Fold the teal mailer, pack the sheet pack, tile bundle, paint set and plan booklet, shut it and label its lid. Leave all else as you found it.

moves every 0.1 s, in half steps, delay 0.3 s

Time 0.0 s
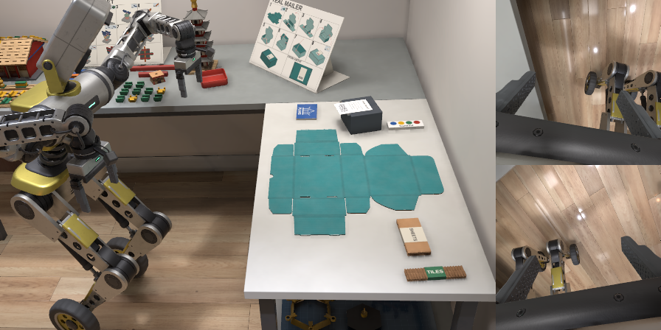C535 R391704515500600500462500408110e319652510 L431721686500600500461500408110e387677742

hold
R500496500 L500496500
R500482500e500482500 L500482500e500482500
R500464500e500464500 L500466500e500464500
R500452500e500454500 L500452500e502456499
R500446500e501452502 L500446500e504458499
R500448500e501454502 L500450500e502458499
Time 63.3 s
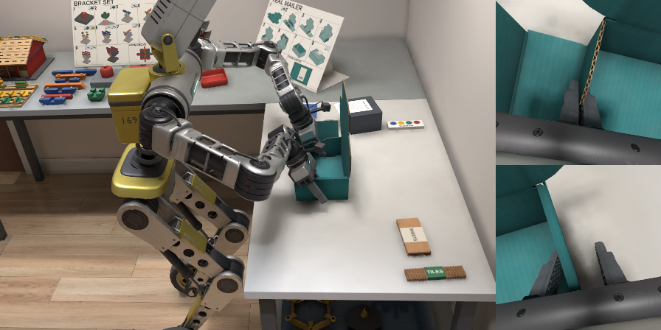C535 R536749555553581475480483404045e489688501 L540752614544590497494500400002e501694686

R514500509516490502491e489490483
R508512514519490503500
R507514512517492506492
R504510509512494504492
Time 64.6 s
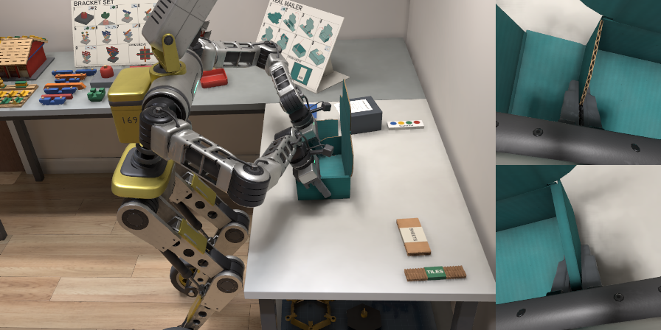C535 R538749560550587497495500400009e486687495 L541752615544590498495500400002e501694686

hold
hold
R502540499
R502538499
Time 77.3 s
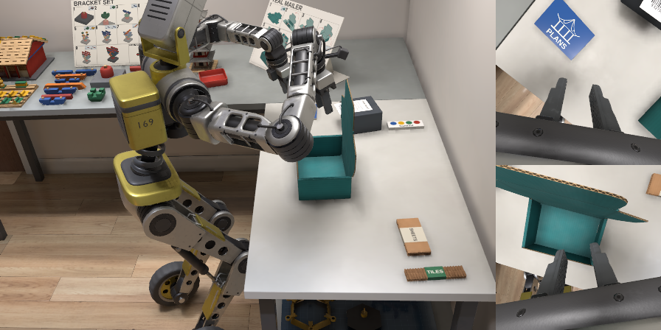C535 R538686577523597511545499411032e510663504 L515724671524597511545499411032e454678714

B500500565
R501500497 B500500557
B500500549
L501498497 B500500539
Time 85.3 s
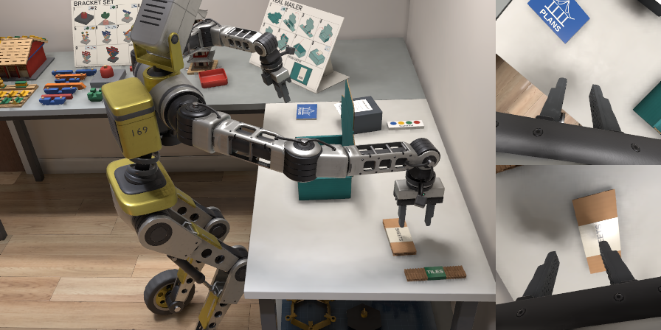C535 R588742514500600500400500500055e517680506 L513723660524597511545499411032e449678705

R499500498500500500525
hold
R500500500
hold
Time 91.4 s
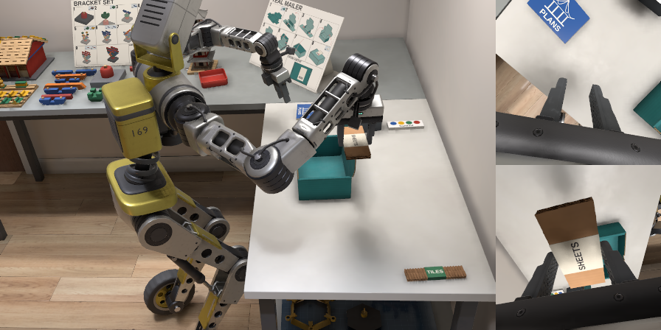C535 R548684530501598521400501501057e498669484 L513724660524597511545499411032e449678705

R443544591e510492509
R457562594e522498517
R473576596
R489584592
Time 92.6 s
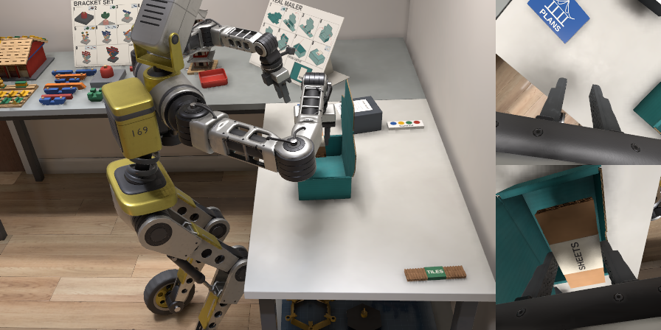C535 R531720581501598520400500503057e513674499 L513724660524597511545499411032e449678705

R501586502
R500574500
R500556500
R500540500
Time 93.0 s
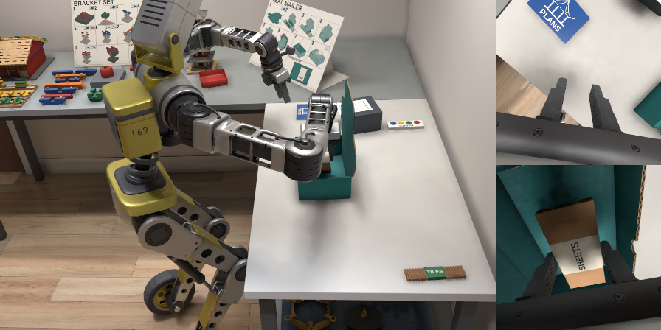C535 R535740587501598521400500503057e517680506 L513724660524597511545499411032e449678705

R500522500
R500512500500500500518
hold
hold
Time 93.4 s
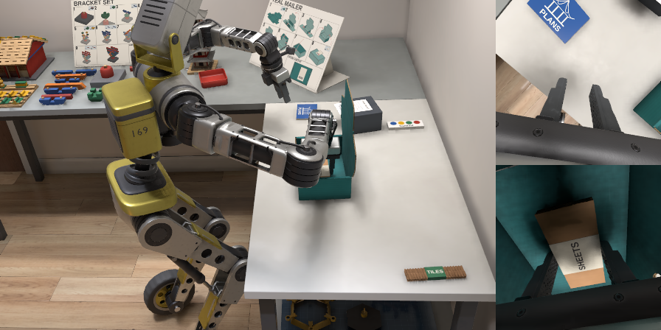C535 R535751587501598521400500503057e517685507 L513724660524597511545499411032e449678705

hold
R500500500
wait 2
R500486500
R500466500
R500434500
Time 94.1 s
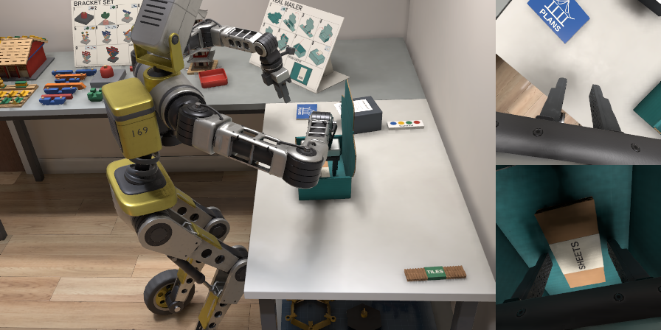C535 R535752587501598521400500503075e517685507 L513724660524597511545499411032e449678705

R499408496
R487392477e489458477
R474388455e475454458
R470396441e466460447
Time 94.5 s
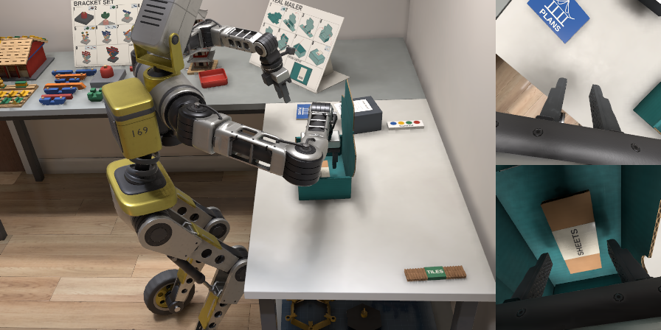C535 R535742587501598521400500503075e517683506 L513724660524597511545499411032e449678705

R477406432e458472448
R488408421497496499500e454478447
R499408410497492497500e447476446
R512420405497482493500e446484450
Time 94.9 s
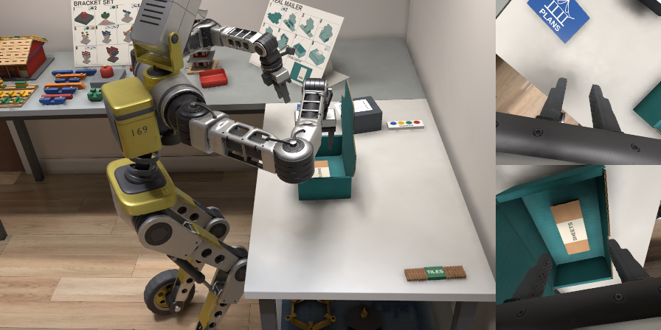C535 R530719577501598521400500503075e512674498 L513724660524597511545499411032e449678705

R529434403496474489497
R546448398492466486500
R561460392491460482497
R572474394490456480500
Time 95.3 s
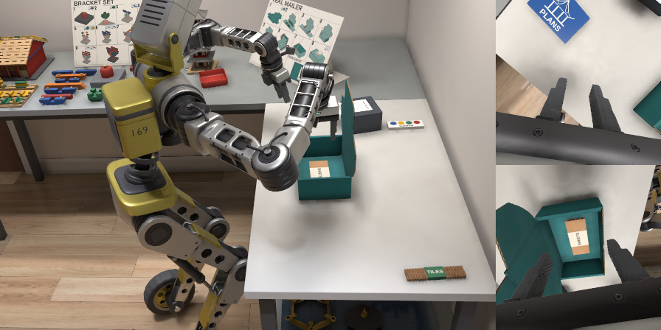C535 R531701558504598520400505494075e501670486 L513724660524597511545499411032e449678705

R578490398488456479500
R584506403486454480500
R588516406484454481500
R586526413484454481500
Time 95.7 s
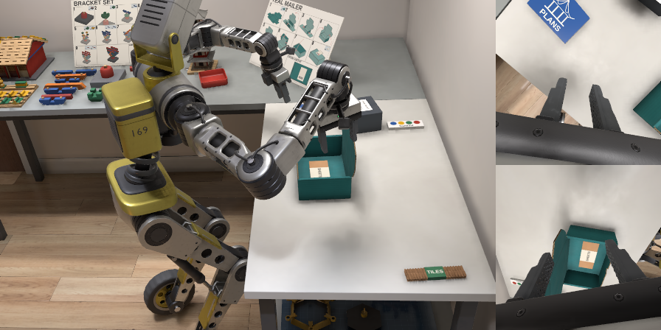C535 R544693536511598517408516465071e493670481 L513724660524597511545499411032e449678705

R584534418484456481496
R582542419482454481500
R582550419480452482500
R579560417477452481500
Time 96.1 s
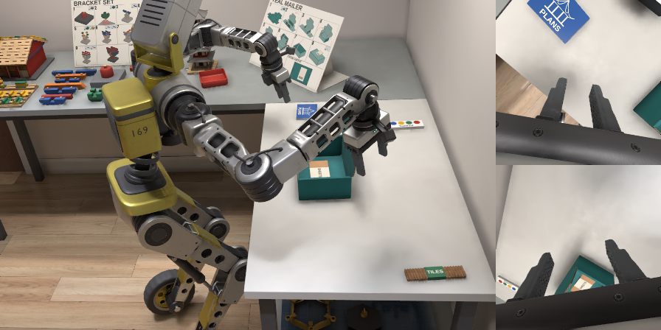C535 R562697517520597512428523435071e492671480 L513724660524597511545499411032e449678705

R574568415475450480497
R564578417473448480500
R552588419472450483500
R535598426473454485500
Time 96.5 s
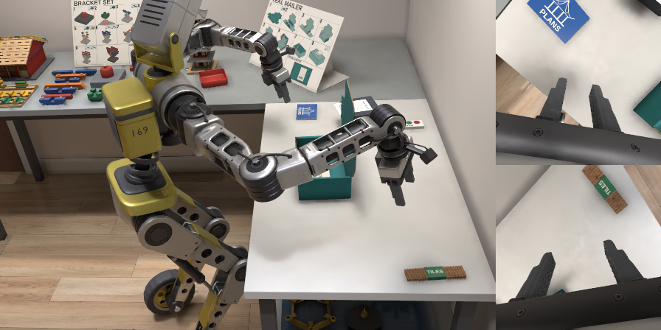C535 R579708500529595507458519411064e494672481 L513724660524597511545499411032e449678705

R522602436475460486500
R511588457486476491500
R506566478
R504536494
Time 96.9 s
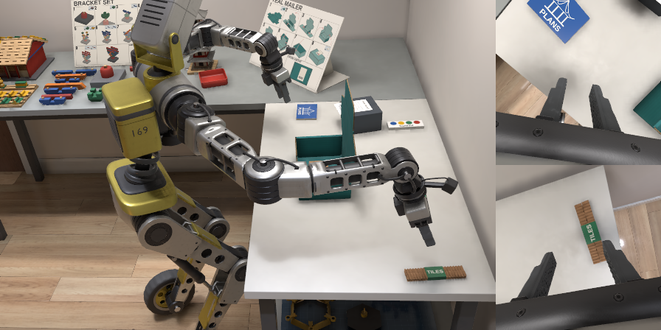C535 R588726484538592502493504400064e495675482 L513724660524597511545499411032e449678705

hold
hold
hold
R505526502
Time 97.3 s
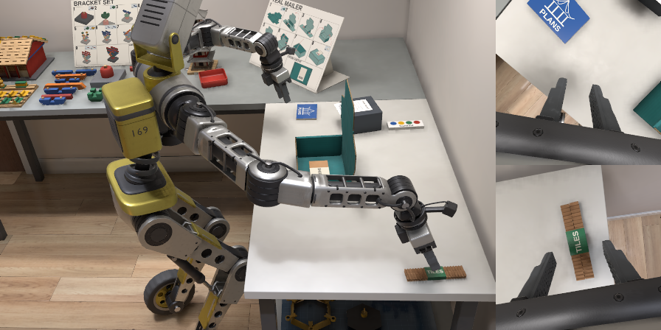C535 R589738479541591501501500400064e495677482 L513724660524597511545499411032e449678705

R512552504
R514564503
R511556502
R507540502
R504524500
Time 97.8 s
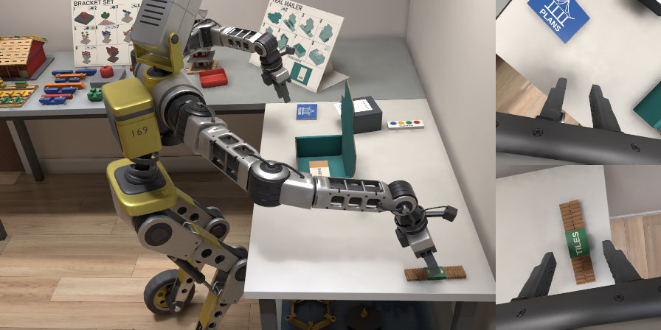C535 R591743480541591501500501400064e497679484 L513724660524597511545499411032e449678705

R502510499
hold
hold
R500500500498500501466
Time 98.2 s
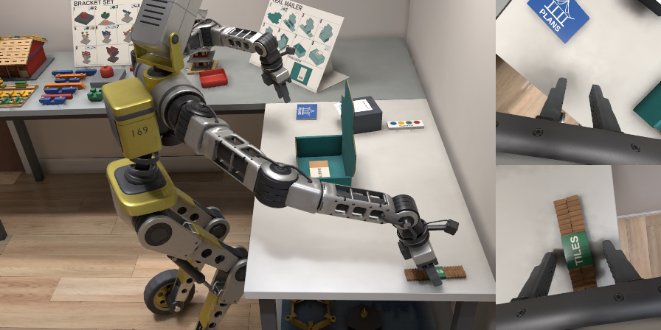C535 R592752480541591501500500400064e501682487 L513724660524597511545499411032e449678705

hold
hold
hold
R500494500
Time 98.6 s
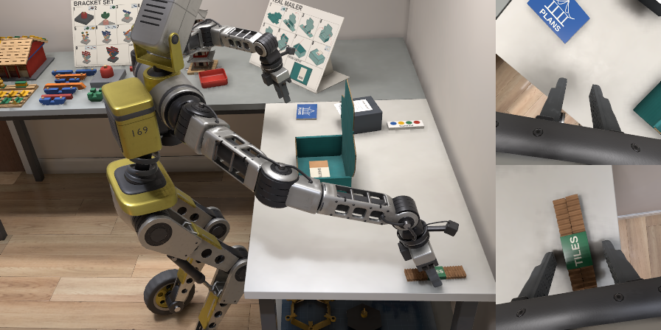C535 R592752480541591500500500400049e501682487 L513724660524597511545499411032e449678705

R500482500
R500462500
R500440500
R500444500
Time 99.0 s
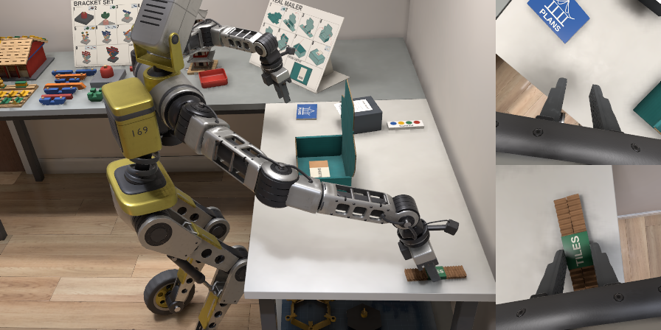C535 R592751480541591500500500400033e501682487 L513724660524597511545499411032e449678705

R500470500
hold
hold
hold
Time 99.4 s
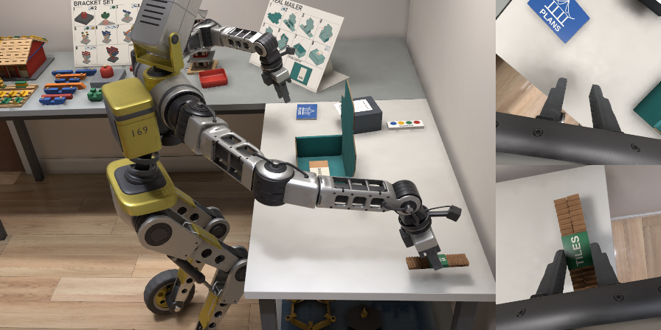C535 R592741480541591500500500400033e499679485 L513724660524597511545499411032e449678705

R507470512
R513438527500498500500
R509414546501494502500
R499406558499488503500
R486406563498478505500
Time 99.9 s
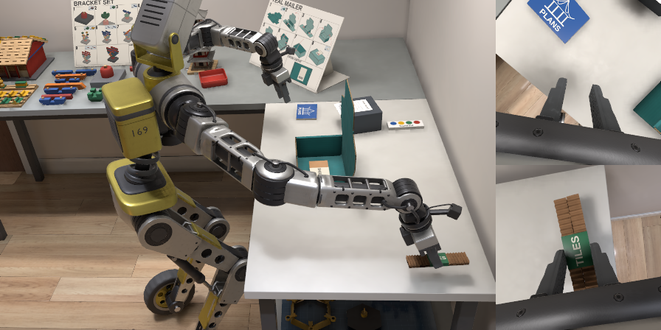C535 R593739481541591500500500400033e499679485 L513724660524597511545499411032e449678705

R472412565497470508500
R458418568497462508500
R447420572497458508500
R433422576498454507500
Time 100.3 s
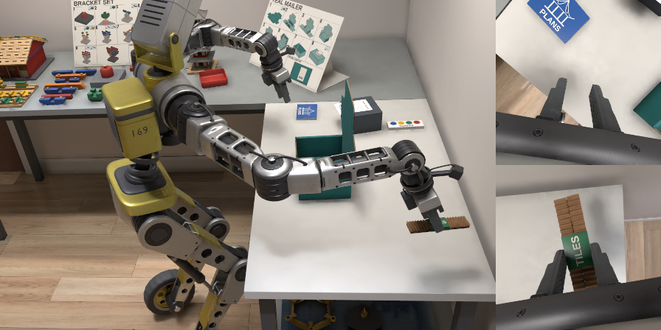C535 R593720492539592503510499400033e500675485 L513724660524597511545499411032e449678705

R422426580499452509500
R417436580500452506500
R417444578502452506500
R418456571502456506500
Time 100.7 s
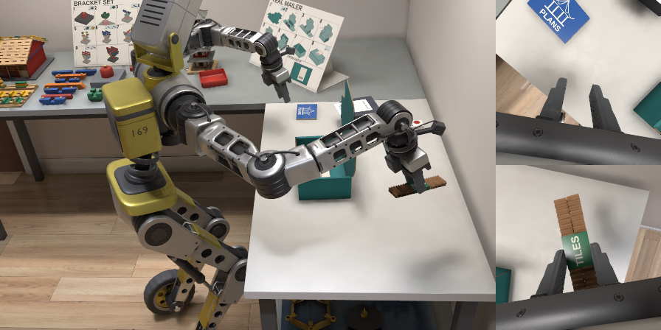C535 R582702508532594511538497408033e498673484 L513724660524597511545499411032e449678705

R420462570501458504500
R412466577503454503500
R402470585505450502500
R404480583507452502500e492494497
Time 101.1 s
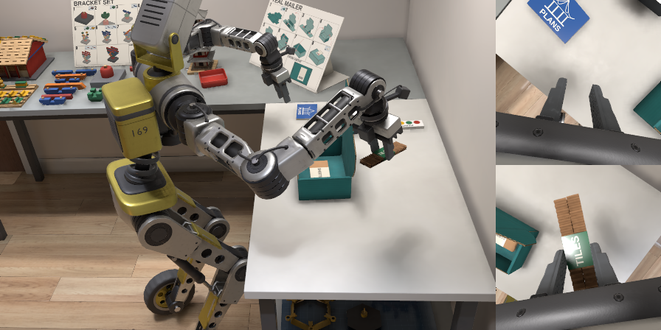C535 R564690523524595520567499426033e495671482 L513724660524597511545499411032e449678705

R411490580507454502500e495494498
R416500582509456501500e498496501
R420512587510456498500e503498503
R425528594510456498500
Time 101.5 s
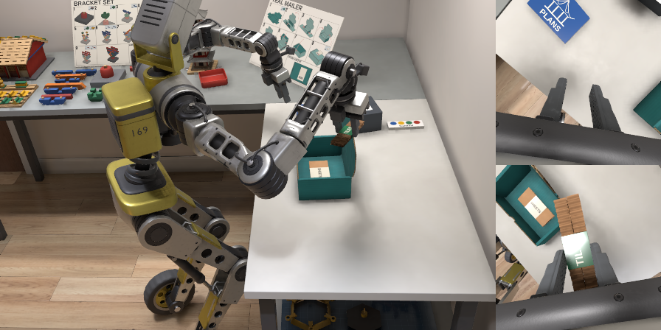C535 R545683540515595528588500452033e494670481 L513724660524597511545499411032e449678705

R433546597510458498500
R455566595508472499500
R478580586504486500500
R501590575503494501500
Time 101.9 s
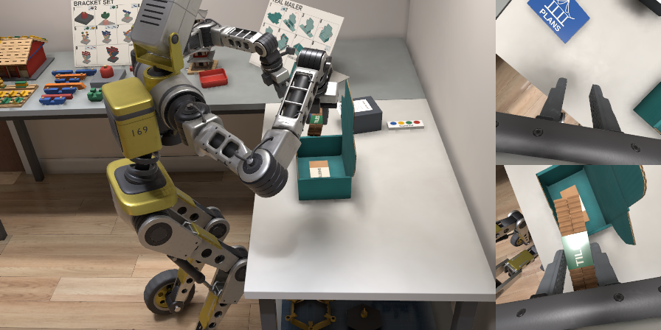C535 R528685557506593537598500482033e495670482 L513724660524597511545499411032e449678705

R521596565
R539602556e537522533
R551606549e532526533
R553602537e527530530
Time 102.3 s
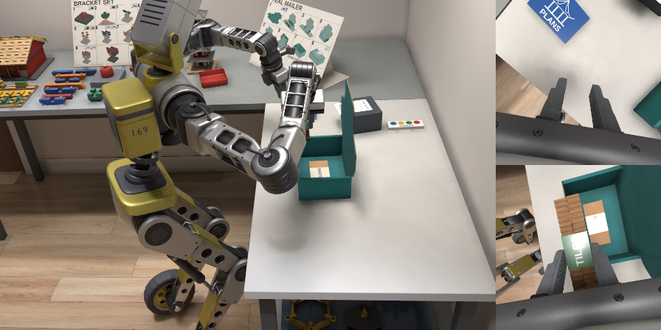C535 R522701575502592540600500497033e502672487 L513724660524597511545499411032e449678705

R546598525e521528526
R529592512
R512582504
R502570499
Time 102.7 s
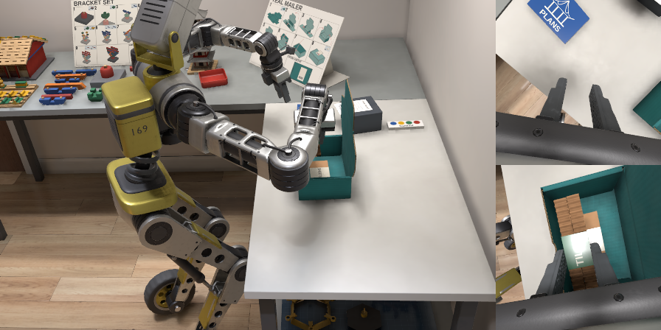C535 R531722585501592540600500497033e509678495 L513723660524597511545499411032e449677705

R500560500
R500548500
R500536500
R500522500
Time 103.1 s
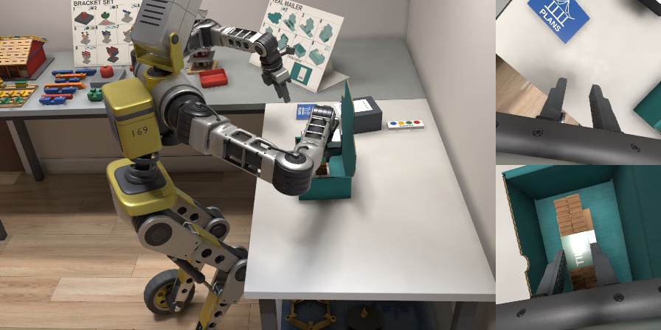C535 R535740587501591540600500497033e510683497 L513724660524597511545499411032e449678705

R500512500500500500517
R500504500
hold
hold
